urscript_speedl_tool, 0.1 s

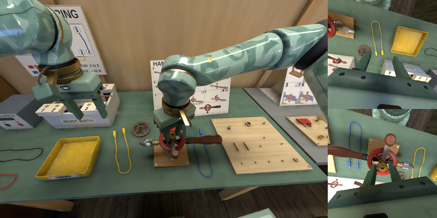R 29 328 215, -1 100 0, -87 -1 -49, 34. L -213 243 229, 0 100 -1, -100 0 -5, 60. Base. Head -12 44. Camera 476, 0 70 72, 100 0 0

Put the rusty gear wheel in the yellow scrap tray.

speedl(in_tool([0.000, 0.000, 0.000, 0.00, 0.00, 0.00]), a=5) # right
rq_move(214) # right
speedl(in_tool([0.000, 0.000, 0.000, 0.00, 0.00, 0.00]), a=5) # left
rq_move(115) # left
set_base([0.000, 0.000, 0.00])
set_head([0.00, 0.00])
